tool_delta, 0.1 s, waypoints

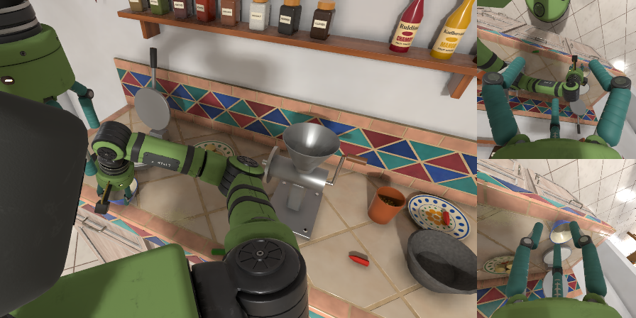R -321 546 448, -30 94 15, -81 -17 -56, 49. L -217 223 254, 0 100 0, -94 0 -34, 102. Camera 718, 1 67 74, 100 -1 0

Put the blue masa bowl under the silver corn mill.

R475499561520493485500 L500500500500500500500
